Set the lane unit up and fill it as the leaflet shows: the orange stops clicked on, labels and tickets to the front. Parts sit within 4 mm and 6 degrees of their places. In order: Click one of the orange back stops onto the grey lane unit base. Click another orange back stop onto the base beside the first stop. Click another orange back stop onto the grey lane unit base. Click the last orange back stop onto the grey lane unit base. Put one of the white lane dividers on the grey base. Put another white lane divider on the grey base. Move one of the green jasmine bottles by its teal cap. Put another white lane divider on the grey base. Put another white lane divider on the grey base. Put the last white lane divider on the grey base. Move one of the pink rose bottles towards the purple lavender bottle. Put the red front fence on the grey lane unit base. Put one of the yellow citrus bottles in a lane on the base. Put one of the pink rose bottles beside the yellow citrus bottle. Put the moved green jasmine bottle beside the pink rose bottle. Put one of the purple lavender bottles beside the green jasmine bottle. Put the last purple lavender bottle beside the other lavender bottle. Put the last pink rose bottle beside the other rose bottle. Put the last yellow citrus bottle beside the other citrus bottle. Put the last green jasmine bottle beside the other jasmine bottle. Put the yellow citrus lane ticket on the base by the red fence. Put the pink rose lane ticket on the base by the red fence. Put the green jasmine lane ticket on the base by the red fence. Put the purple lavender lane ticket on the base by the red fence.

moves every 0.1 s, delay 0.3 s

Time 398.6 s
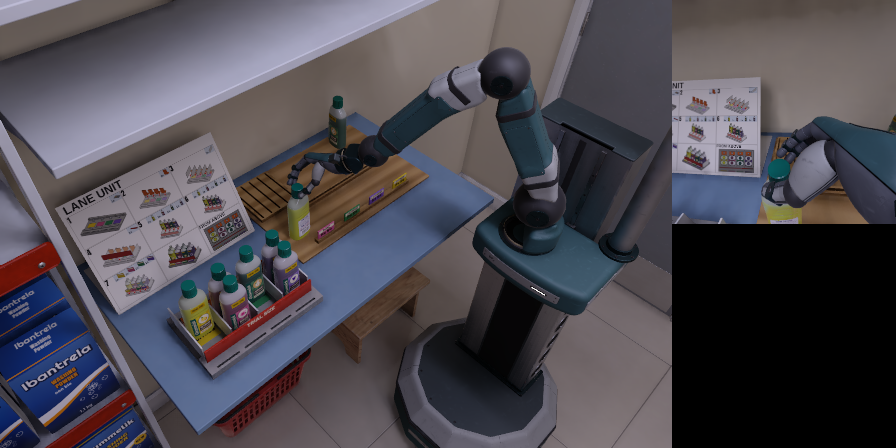C547 R473746514440572466451501587044t516516624i521576626m504575625e579647490

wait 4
R500493500
R500482500
R490473498501498497500
R473469495503493491500
R460478493506487482500
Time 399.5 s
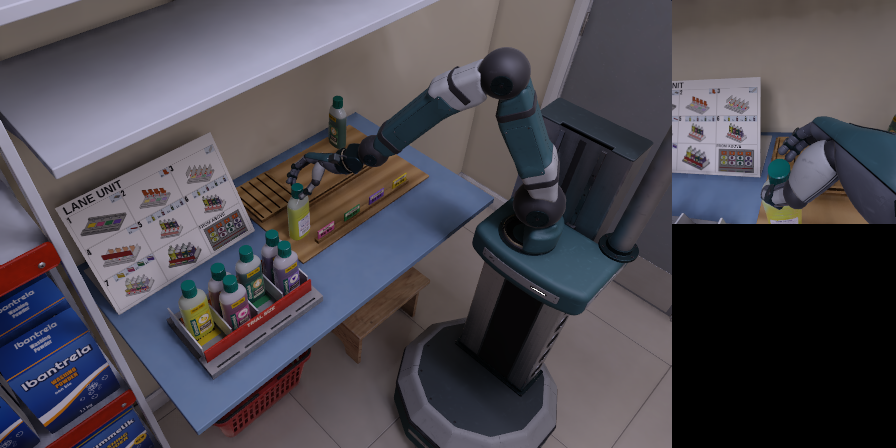C547 R473745514440572466451501587047t515516624i521578625m504577625e580647489

R458493492508482472500
R466506493507478465500
R477514495505476463500
R489516497503475464500
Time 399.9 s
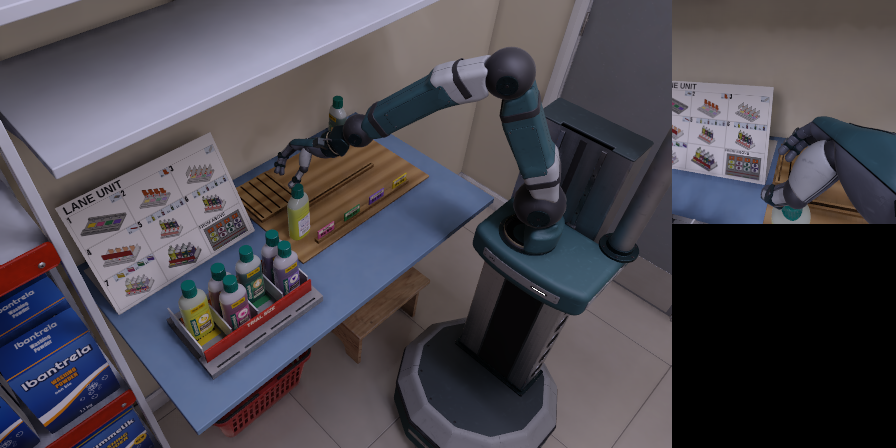C547 R464735513453580464444504582047t515516624i521578625m504577625e579647488

R499514499501473465500
R513506502499474470500
R528495505498478476500
R534488507497485485500
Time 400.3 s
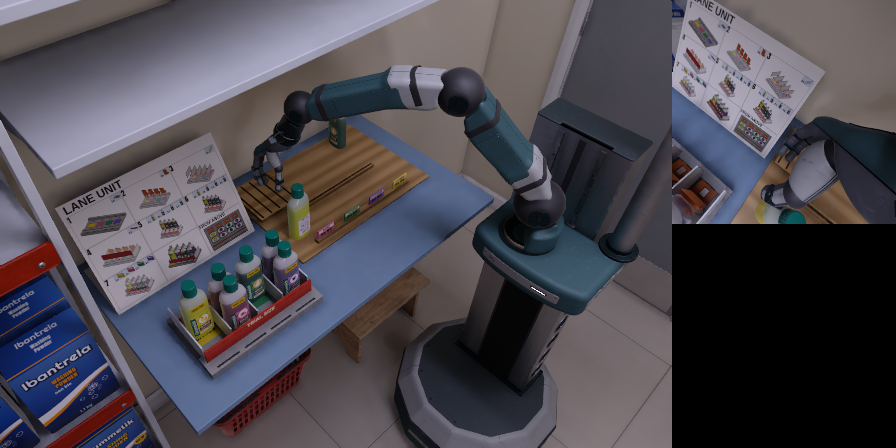C547 R456740511510593465428531562047t515516624i521578625m504577625e557662493

R529490506498492492500
R517495504499496497500
R507498502
hold
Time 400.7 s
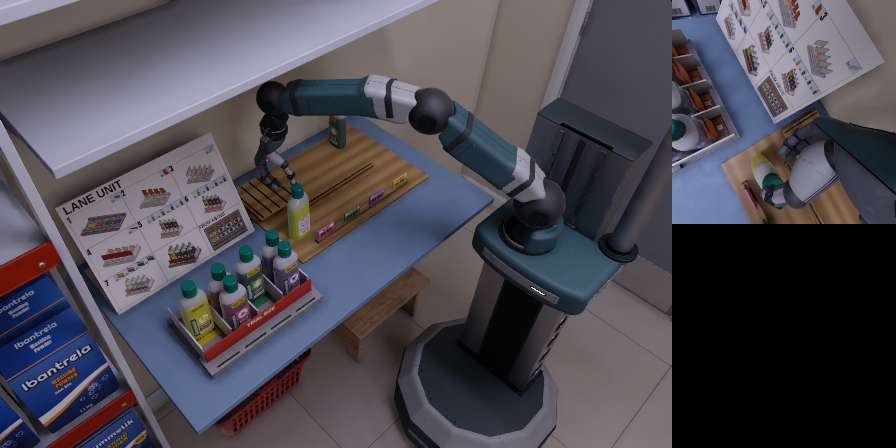C547 R466740513551581473428558538047t515516624i521578625m504577625e548674496

hold
hold
hold
hold
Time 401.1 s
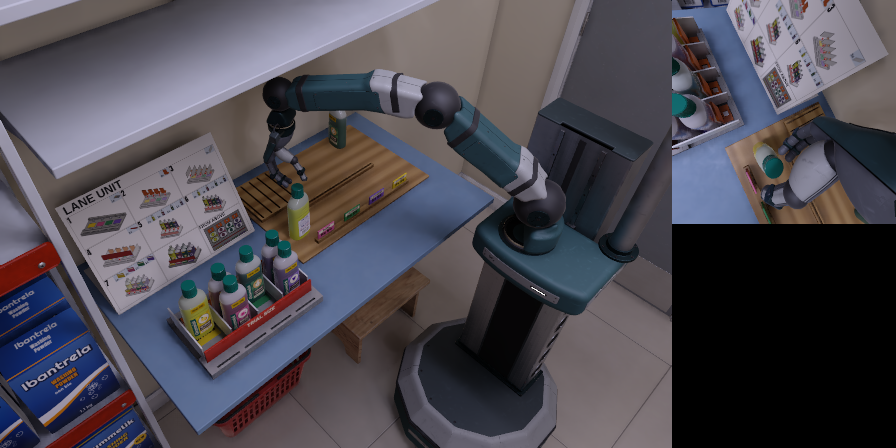C547 R471739514554580474428560535047t515516624i521578625m504577625e550671496

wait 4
R500509501t500505500i500495500m500495500
R500518501
R500522501t500505500m500495500
R499520500t500504500i500496500m500495500
R500512500500501500500t500504500i500496500m500495500
R500505500t500501500i500496500m500495500
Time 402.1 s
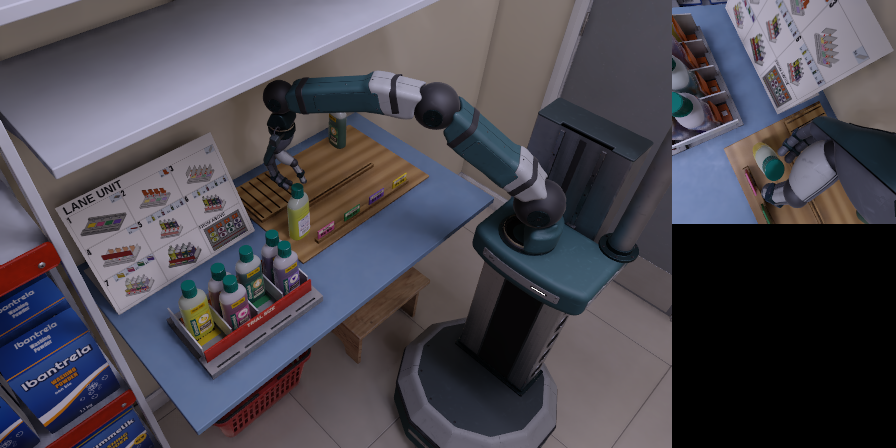C547 R471742514554580474428560535041t515519624i521575625m504574625e550671497

Rt500501499i500496500m500495500
Ri500496500m500495500
Rt500502500i500496500m500495500
Rt500501500i500496500m500495500
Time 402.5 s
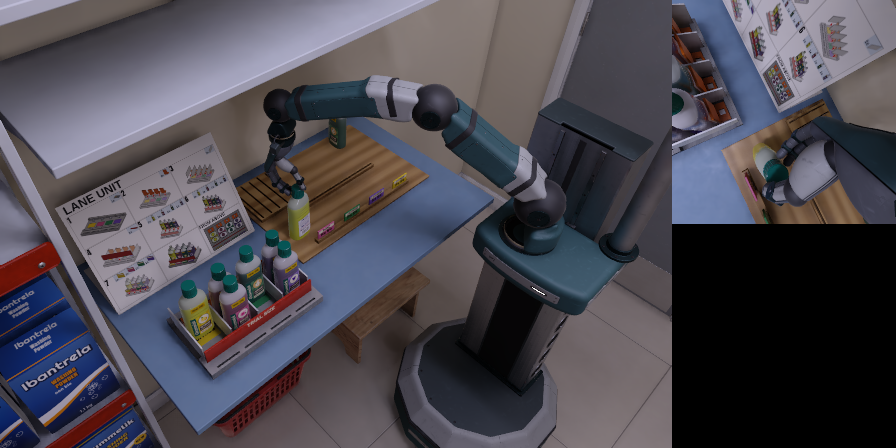C547 R471747514554580473428560535035t515519625i521570625m504568625e549673497

Ri500496500m500501500
Ri500496500
Ri500496500m500502500
R500501499500497500500i500496500
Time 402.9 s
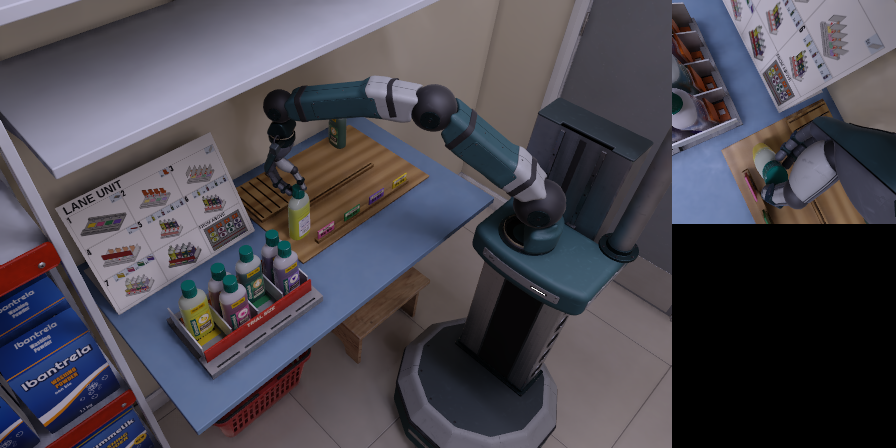C547 R471747514554580473429560535033t515516624i521565625m504563626e549673497

R500501497500483500500t500507500i500499500m500498500
R500501495500468500500t501511499i500498499m500497499
R500501494500459500500t500511499
R500501493500455500500t499509499
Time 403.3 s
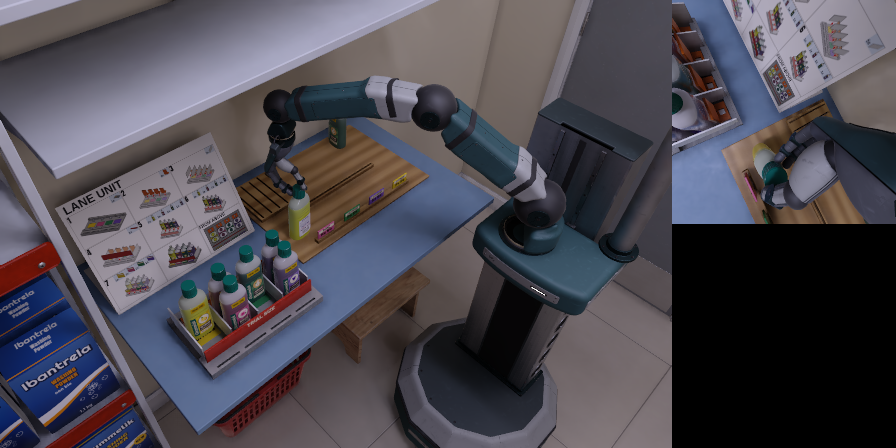C547 R471747514555580474428560534033t515515624i521562625m504565626e549673497

R501502493500453500500
R502502494500452500500
R503503494500452500500
R504503495500453500500
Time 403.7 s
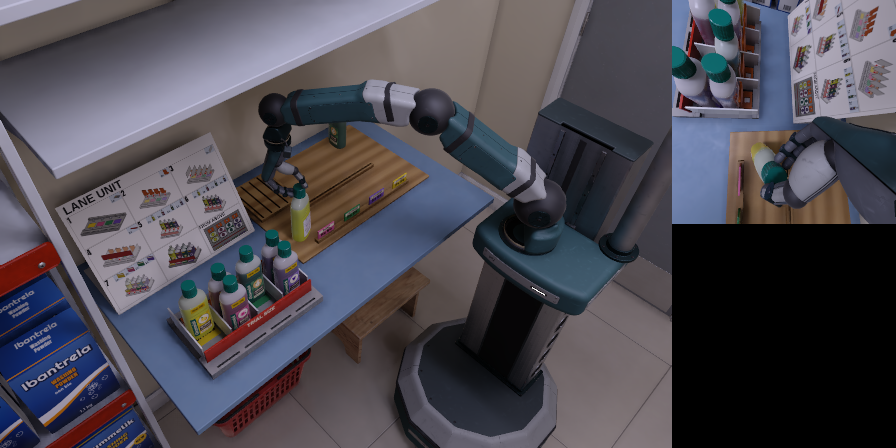C547 R471747513560580504421560494031t516517625i521562625m504563625e547674495

R505503496500453500500t499508499
R506503497500453500500
R506504498500452500500
R506504499500452500500
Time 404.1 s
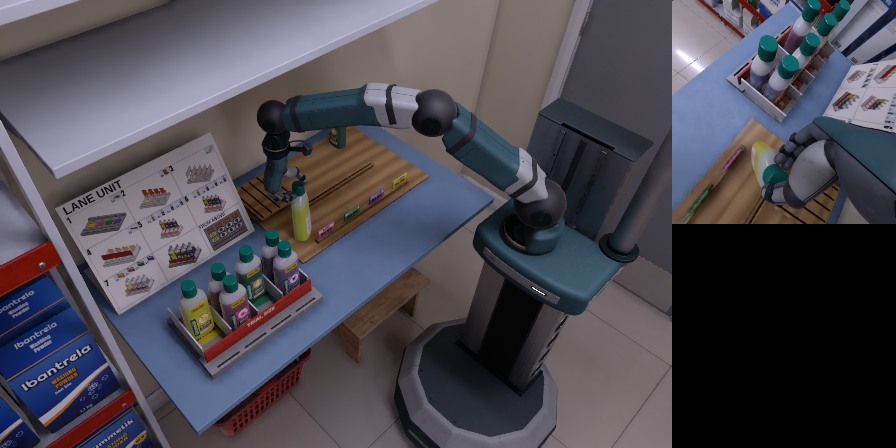C547 R471746512545580541441560446029t516517624i521560625m504562625e548672492

R507504500500453500500
R507504501500454500500
R506504502500456500500t500509499
R505504503500461499500
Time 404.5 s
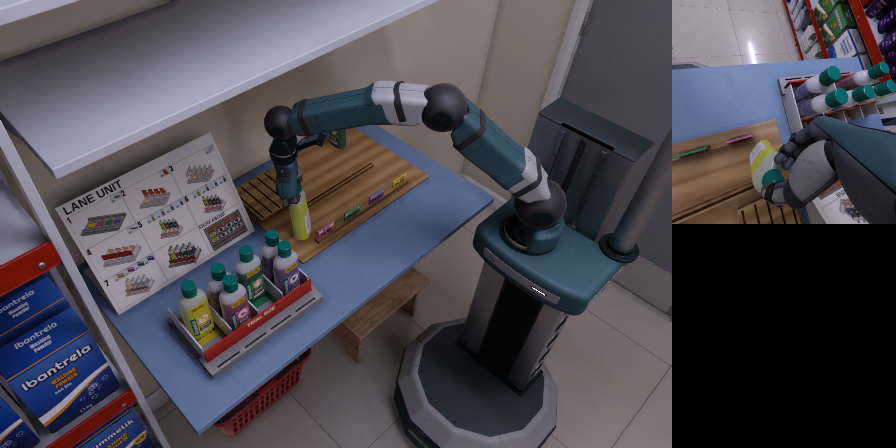C547 R472746511510580559487560421030t516516624i521560625m504562625e552666489

R503504502500475499500
hold
hold
hold
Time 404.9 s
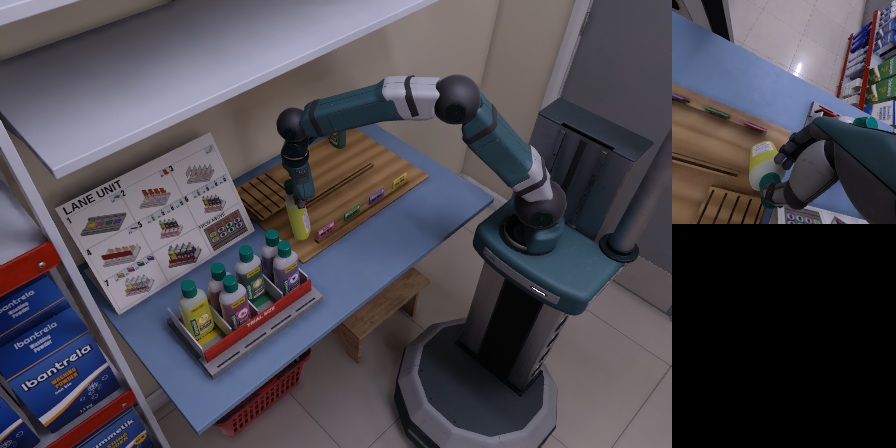C547 R474746512473580554534561428029t515517624i521560625m504562625e558661488

hold
hold
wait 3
Rt501506500i500502500m500502500
Rt500501500i500511501m500510501
